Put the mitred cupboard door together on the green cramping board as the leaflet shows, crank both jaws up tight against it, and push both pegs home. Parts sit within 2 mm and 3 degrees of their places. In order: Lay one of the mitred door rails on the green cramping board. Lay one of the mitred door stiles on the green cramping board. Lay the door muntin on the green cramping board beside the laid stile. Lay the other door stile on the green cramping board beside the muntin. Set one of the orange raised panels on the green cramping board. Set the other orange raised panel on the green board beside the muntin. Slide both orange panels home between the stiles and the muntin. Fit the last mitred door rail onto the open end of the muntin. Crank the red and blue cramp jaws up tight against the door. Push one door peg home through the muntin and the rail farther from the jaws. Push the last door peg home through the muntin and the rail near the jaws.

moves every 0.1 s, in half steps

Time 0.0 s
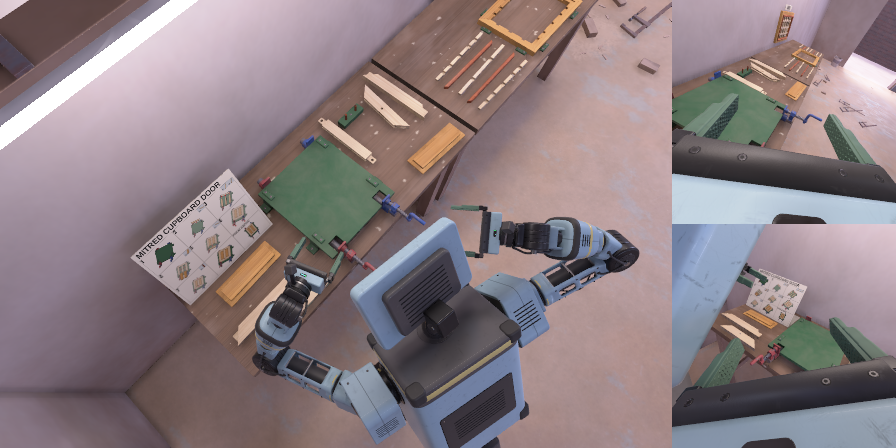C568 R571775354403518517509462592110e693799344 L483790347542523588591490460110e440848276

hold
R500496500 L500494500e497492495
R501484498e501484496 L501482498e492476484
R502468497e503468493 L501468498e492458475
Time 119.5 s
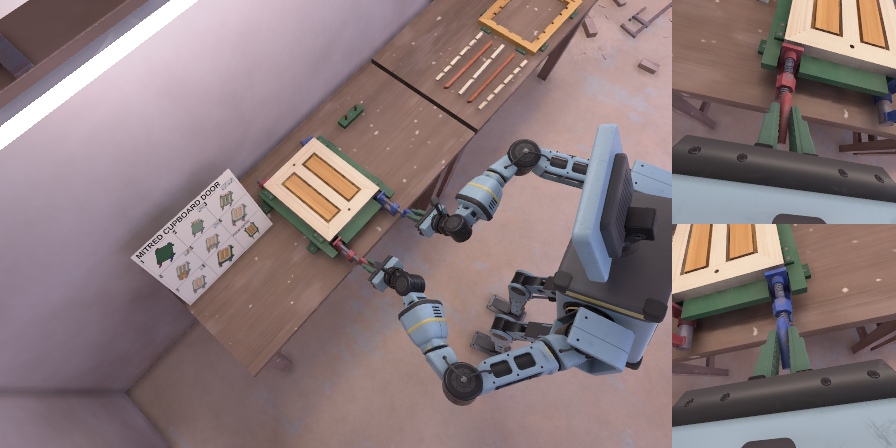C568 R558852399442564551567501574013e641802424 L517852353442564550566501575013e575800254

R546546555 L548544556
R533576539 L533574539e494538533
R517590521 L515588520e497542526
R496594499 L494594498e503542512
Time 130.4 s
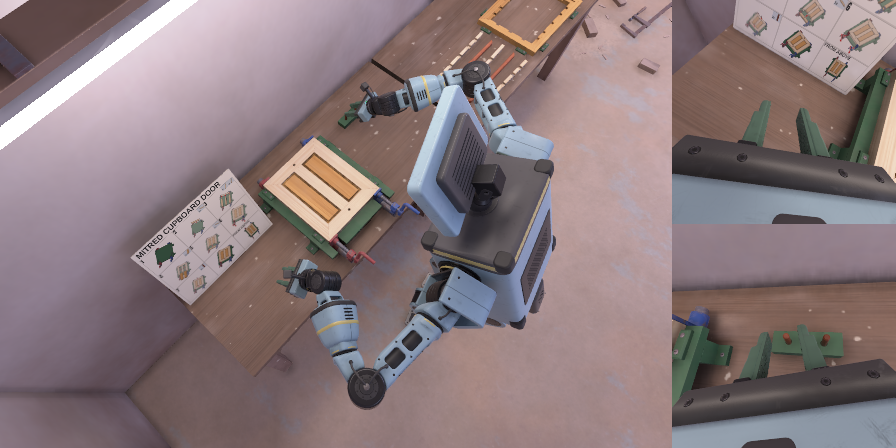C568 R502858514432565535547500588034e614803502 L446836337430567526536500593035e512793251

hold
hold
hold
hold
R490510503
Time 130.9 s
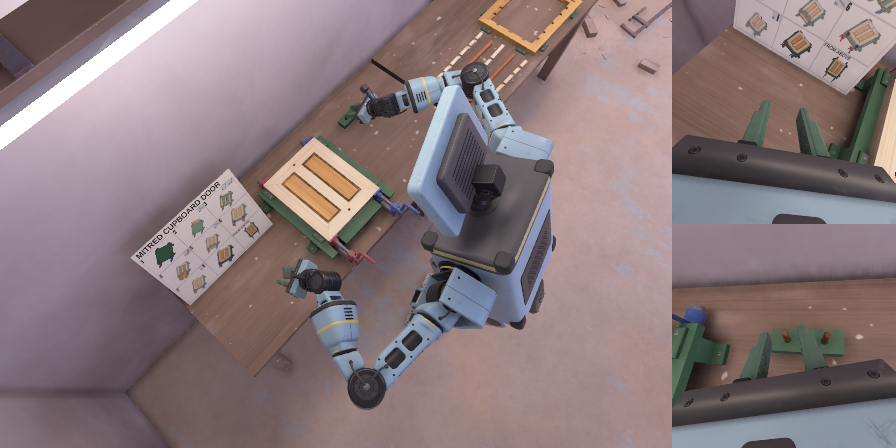C568 R503860514433565535547500588034e614803502 L446836337430567526536500593035e512793251

R482522506
R481530508
R485530509
R488528506
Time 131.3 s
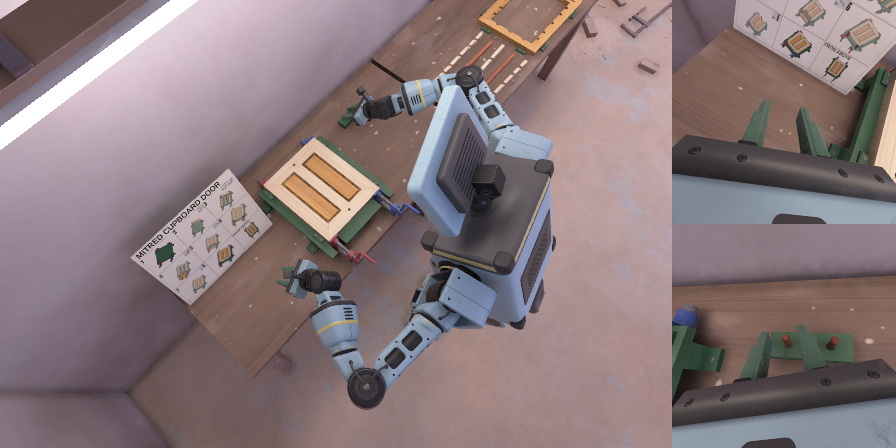C568 R499866515433565535547500588034e609806501 L446836337430567526536500593035e512793251

R492524504
R496514502
hold
hold
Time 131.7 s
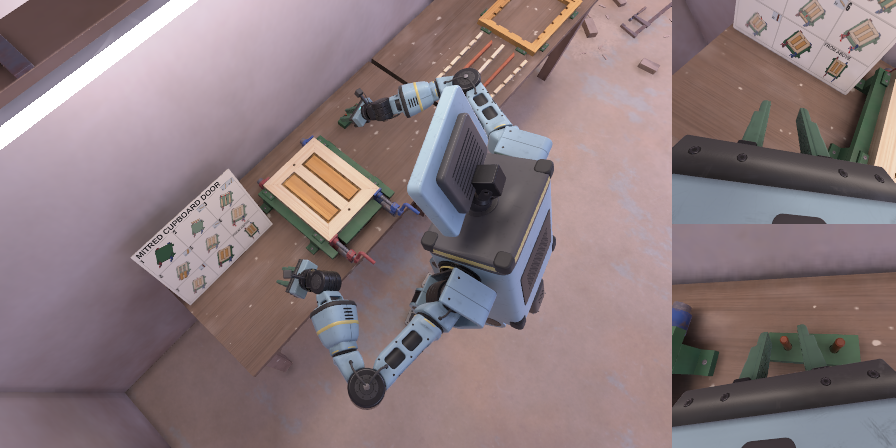C568 R498869516433565535547500588034e608808500 L446836337430567526536500593035e512793251

R500500500500500500466
hold
hold
hold
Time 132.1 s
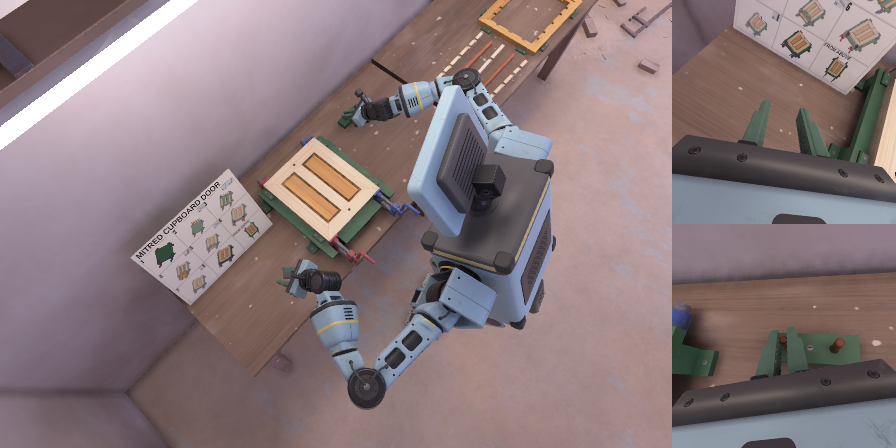C568 R498869516433565535547500588009e608808500 L446836337430567526536500593035e512793251

hold
hold
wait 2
R500484500
R500466500
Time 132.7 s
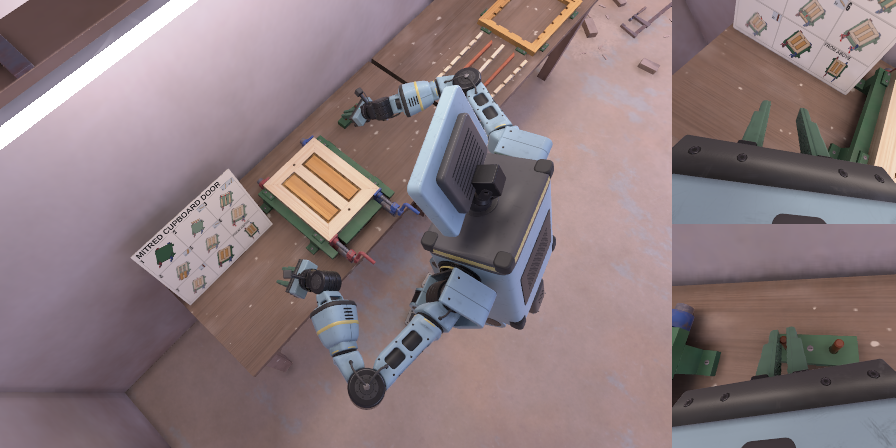C568 R498867516433565535547500588009e608808500 L446836337430567526536500593035e512793251

R500446500e511468506
R500428500e508460506
R495404496e506452505
R488390486498498499500e499450502
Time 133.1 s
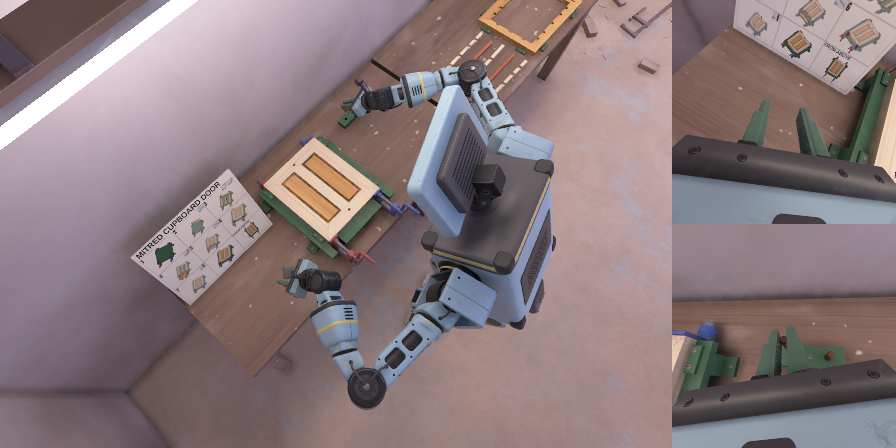C568 R497849515432565535547500588009e610800501 L446836337430567526536500593035e512793251

R465404457498492499500e479458494
R441434427500484500500e453472485
R424468409500480500500e436484477
R419490399500478500500e428496471
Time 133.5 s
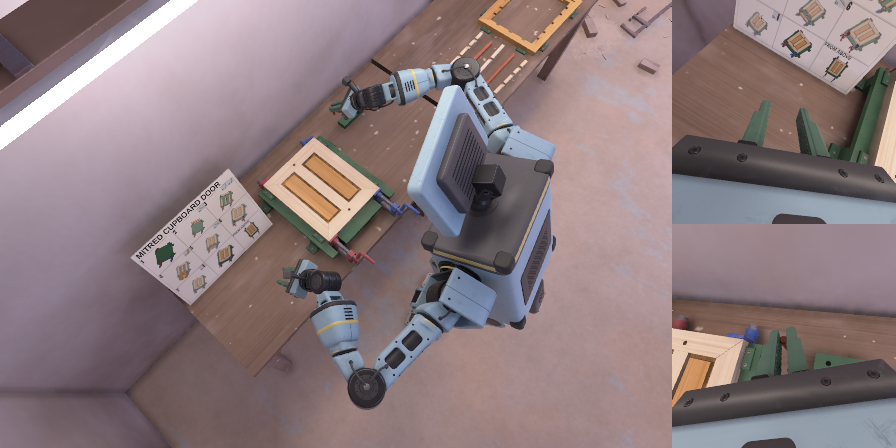C568 R484837499429565526535501594009e601793499 L446836337430567526536500593035e512793251

R419498399502480501500e423500464
R420502398500480500500e421502458 L500500500
R417498395499478502500e419502451
R419500397499478502500e423504446
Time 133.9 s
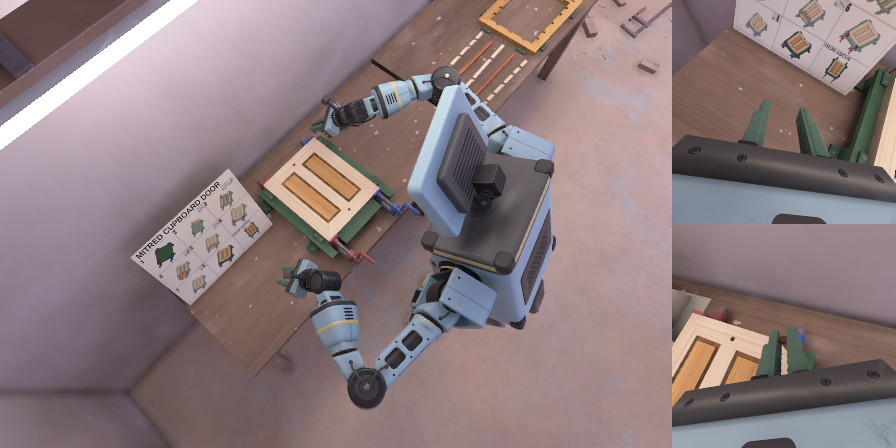C568 R466837476425565515520501598009e584793489 L446836337430567526536500593035e512792251

R419502397502480501500e422506438
R421500401502480501500e422508430
R432514412500482500500e436516433
R445530431499484502500e451524443
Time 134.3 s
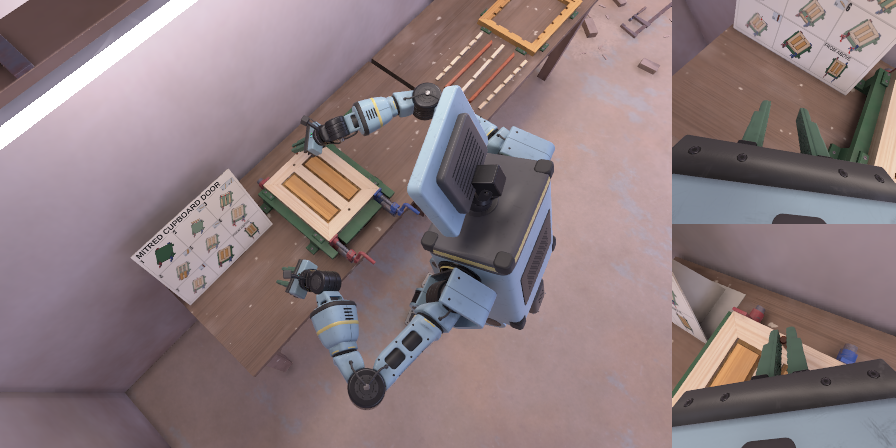C568 R450839455424565504506501600009e568795475 L446836337430567526536500593035e512792251

R468544459
R488546483
R498530496
R500510500
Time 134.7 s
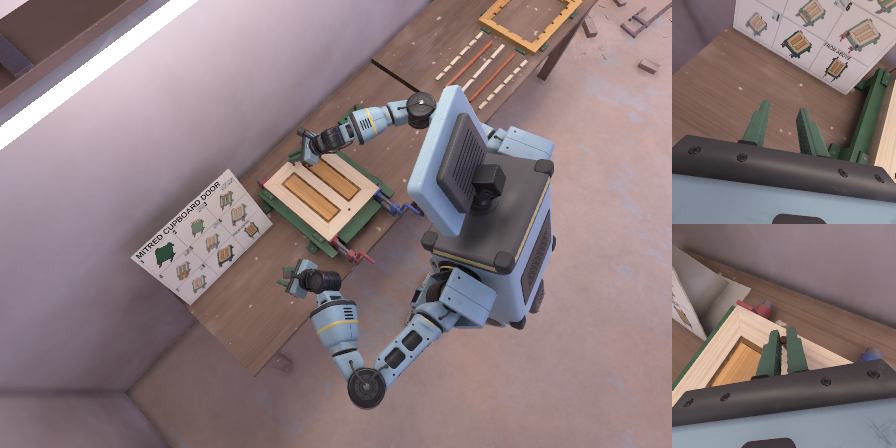C568 R447846452424564502503501600009e564800470 L446836337430567526536500593035e512792251

hold
hold
R502502501
R503506502
R503508502
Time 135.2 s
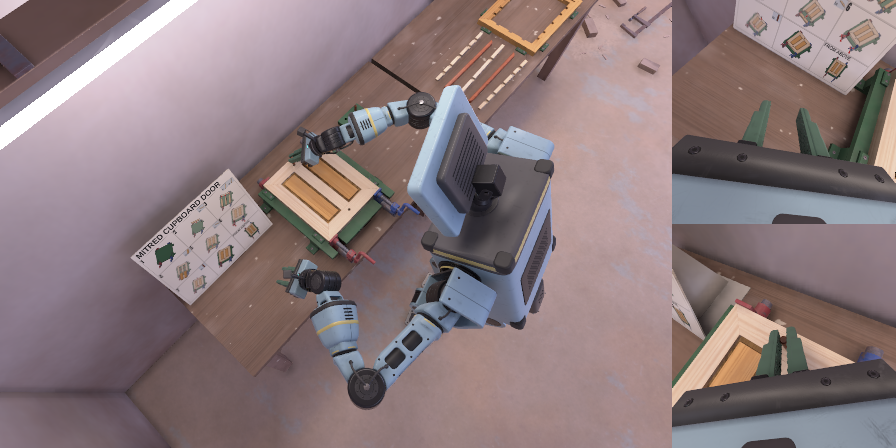C568 R448847452424564502504501600009e564801470 L446836337430567527536500593035e512792251

R502510501
R500510500
R500512500
R500512500
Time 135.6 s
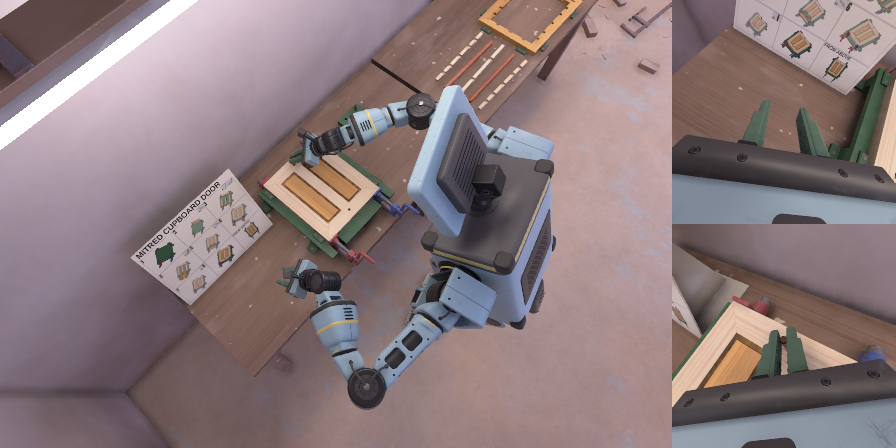C568 R448850452424564502504501600009e564802470 L446836337430567526536500593035e512792251

R500512500
R500512500
R500512500
R500510500
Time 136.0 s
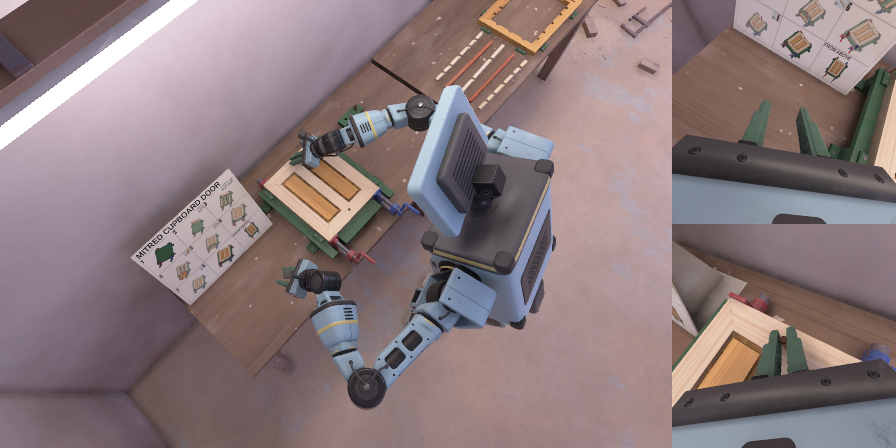C568 R448852452424564502504501600009e564803469 L446836337430567526536500593035e512792251

R500510500
R500512500
R500512500
R500512500
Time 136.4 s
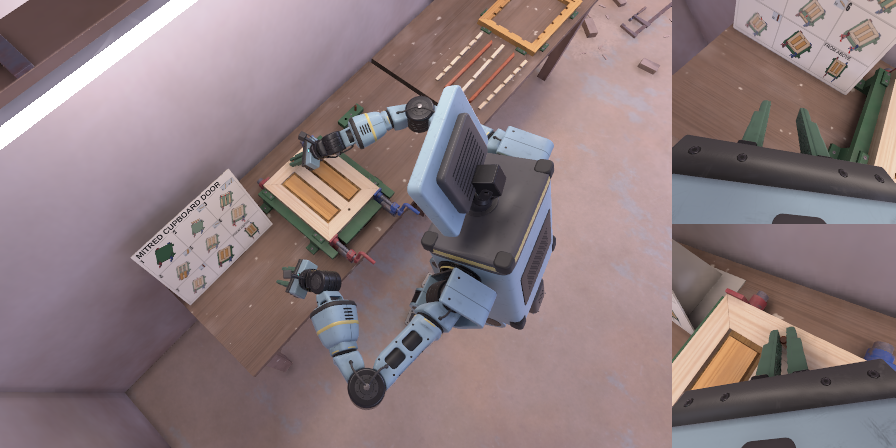C568 R448855452424564502504501600009e564805469 L446836337430567526536500593035e512792251

R500512500
R500508500
hold
R500506500
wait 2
R500504500501500498519
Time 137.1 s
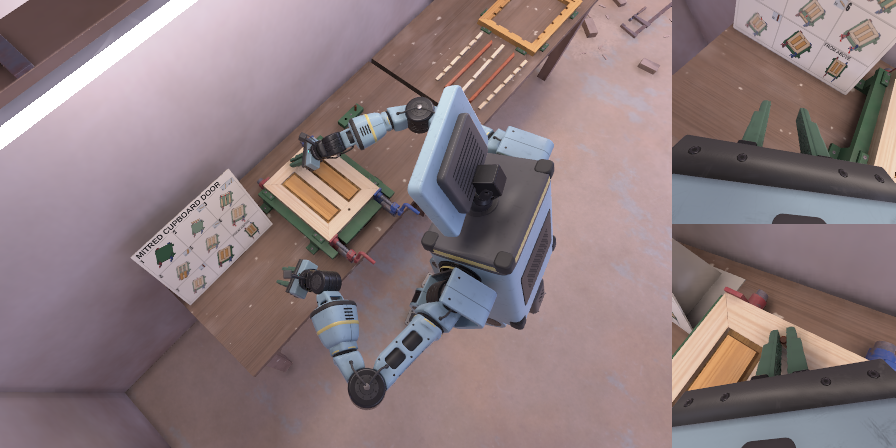C568 R448855452423564502503501600009e564805469 L446836337430567527536500593035e512792251

R500502500
R500500500
R500490503
R502470501
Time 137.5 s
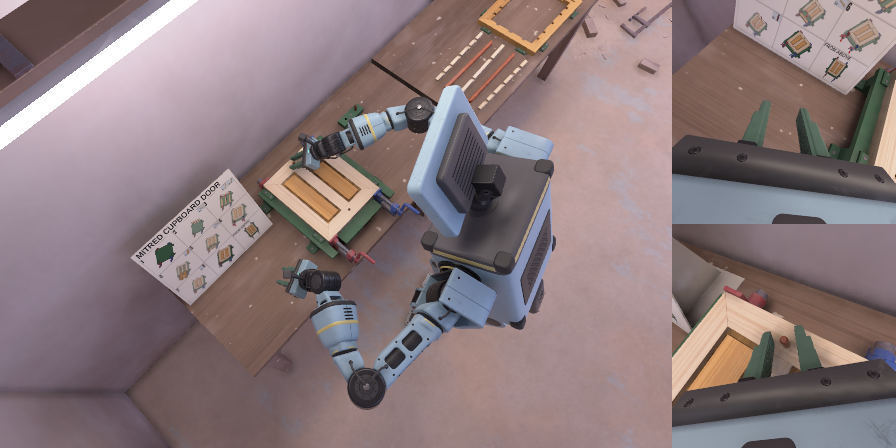C568 R448855452424565503503500600028e563805469 L446836337430567526536500593035e512792251

R505448504500500500506
R523436526500504500500
R547436553498512499500e543454555
R568460578498518499500e563464568
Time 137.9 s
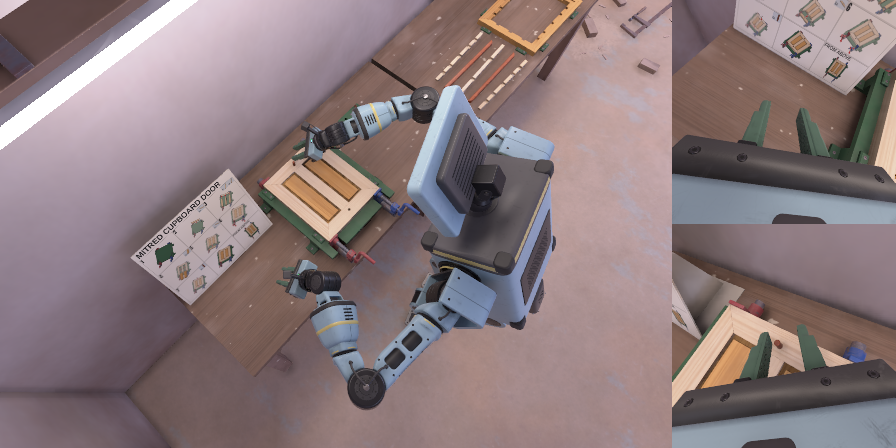C568 R453843458424565506508500600034e569797476 L446836337430567527536500593035e512792251

R580486592500520500500e573482571
R586502597500520500500e579494568
R586500597500520500500e582496561
R585500596500520500500e581498552
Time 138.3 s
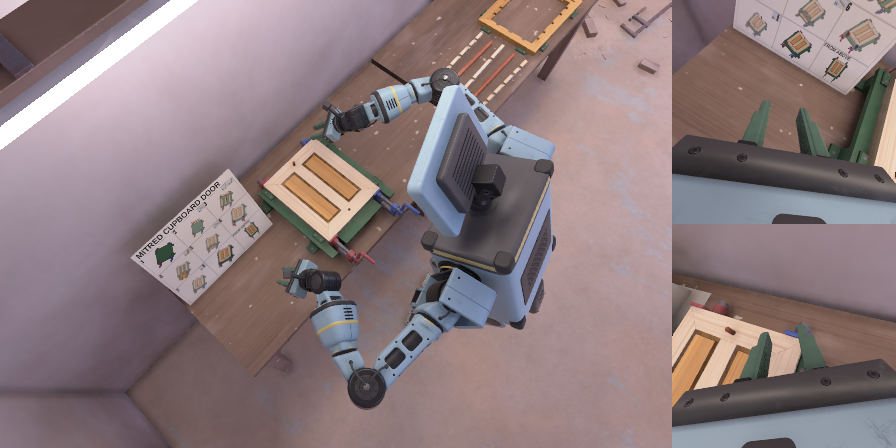C568 R469841476425564516521501598034e586795491 L446836337430567527536500593035e512792251

R585502596500520497500e582498545
R586502597500520497500e581498539
R586498597500522500500e583498533
R588502596500522500500e583500528
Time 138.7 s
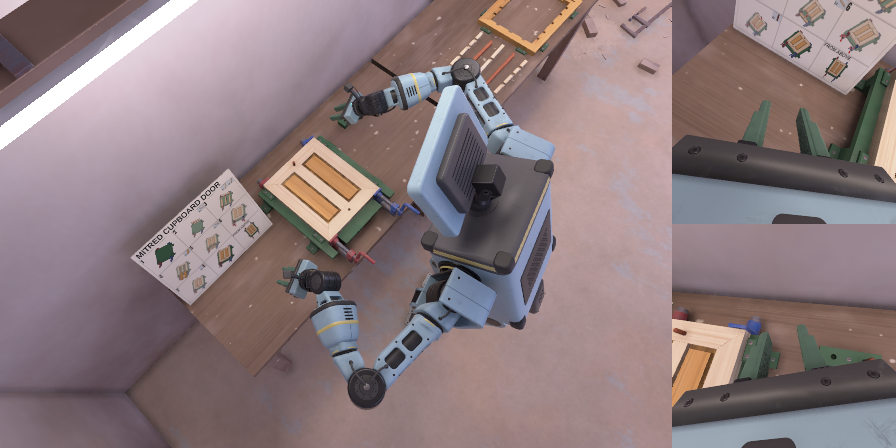C568 R488841497429565527536500593034e604795500 L446836337430567527536500593035e512793251

R583500595500520500500e578500521
R578516588500522497500e567508515
R570532579501522498500e554512510
R552558560501514498500
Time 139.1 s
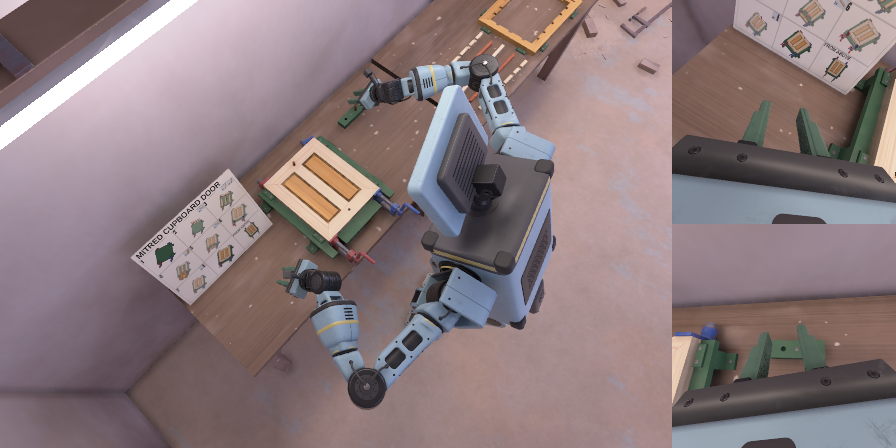C568 R508844519436565540552500585034e619796503 L446836337430567527536500593035e512792251

R534574537
R516572518
R506554505
R500530500
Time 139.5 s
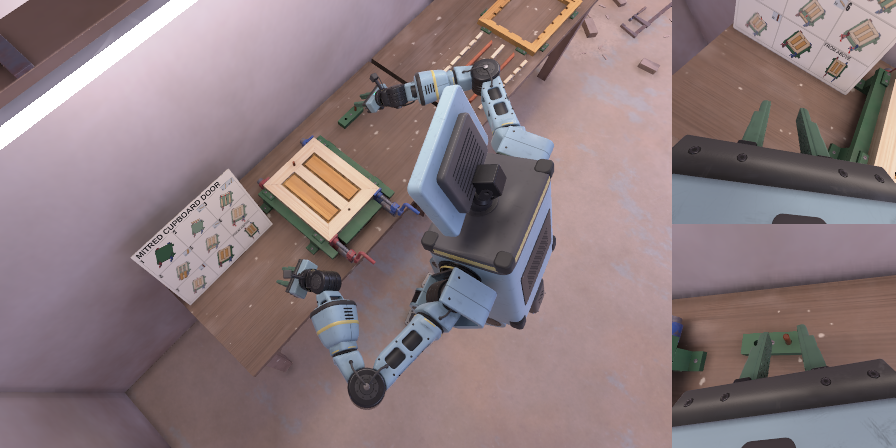C568 R512858525436565541554500584034e622802504 L446836337430567526536500593035e512792251

hold
hold
hold
R492512504499500502500
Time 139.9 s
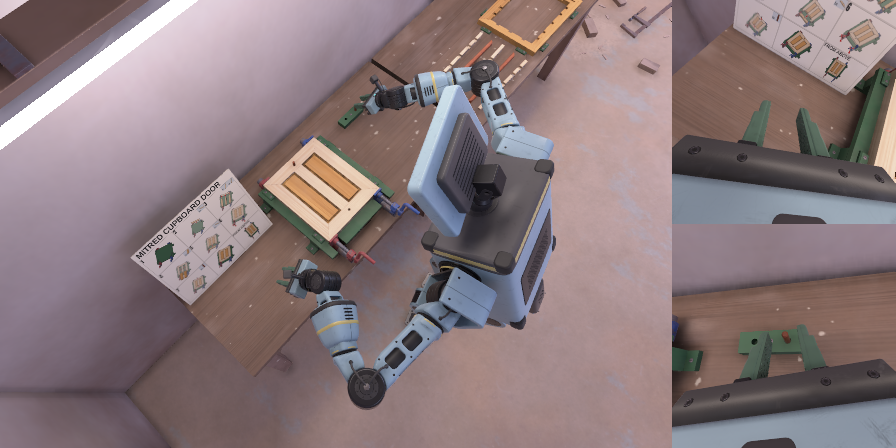C568 R512860525436565541554500584034e622802503 L446836337430567527536500593035e512792251

R484524508
R481530508
R484530508e475508496
R488528506
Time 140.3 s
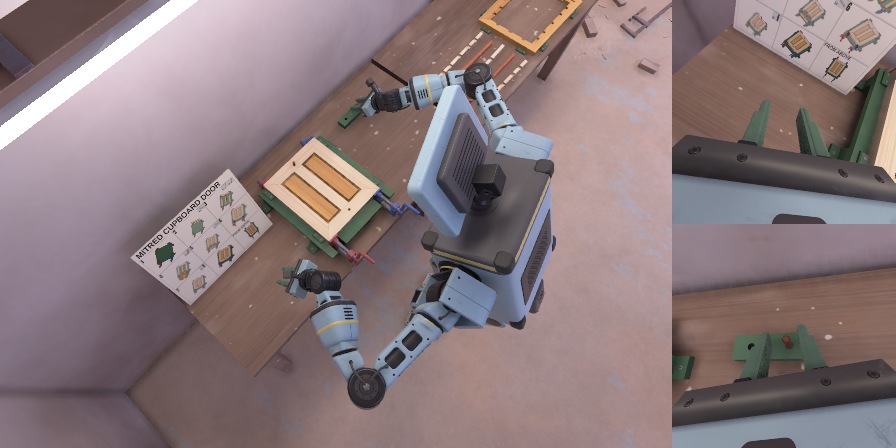C568 R508867527436565541554501584034e617805503 L446836337430567526536500593035e512792251

R493522505
R496514502
hold
hold
R502500501500500500466
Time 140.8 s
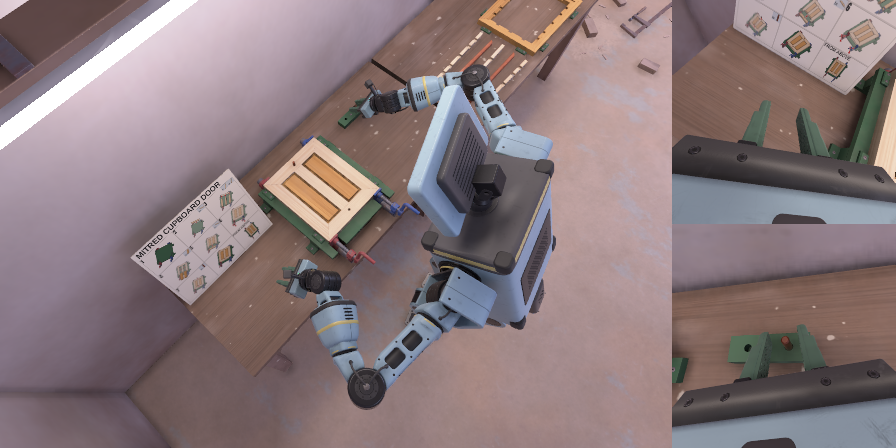C568 R507869527436565541554501584034e615806502 L446836337430567527536500593035e512792251

hold
hold
hold
hold
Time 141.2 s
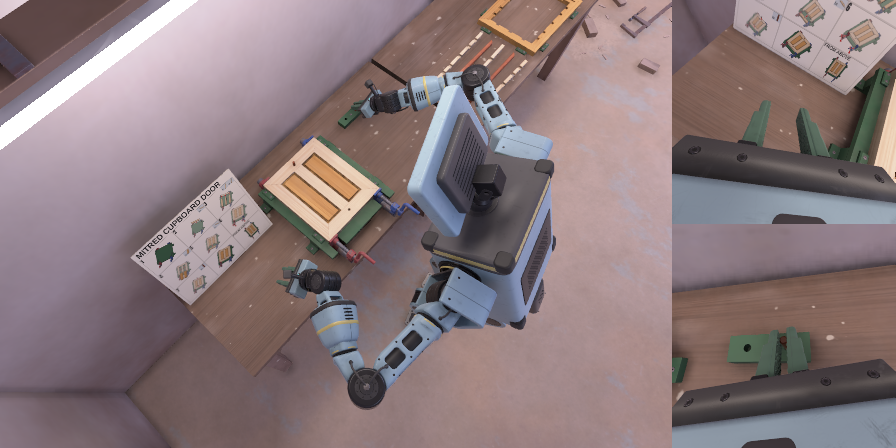C568 R508869527436565541554501584009e616806502 L446836337430567526536500593035e512792251

hold
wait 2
R500484500
R500466500
R500446500
